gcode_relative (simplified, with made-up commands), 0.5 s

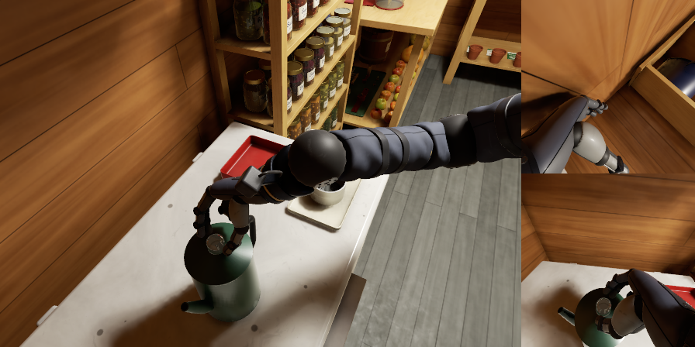R 550 -19 203, 12 51 -85, 97 -25 0, 40, tips 15 20 124, 24 74 125, 6 75 125, -10 40 66, -22 39 60. L 455 344 410, 76 -63 12, -59 -76 -26, 96, tips 15 12 123, 21 -106 124, 4 -106 125, -13 -107 122, -28 -104 102. Camera 335 173 649, 36 -58 -74, -88 -47 -6

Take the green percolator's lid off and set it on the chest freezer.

T1 G91 G1 X0.1 Y-0.1 Z-0.6 A0.0 B0.0 C0.0 S35.3
T1 M100 (thumb) 0.1 3.6 -0.3
T1 M100 (index) 0.0 -3.7 0.0
T1 M100 (middle) 0.0 -4.1 0.0
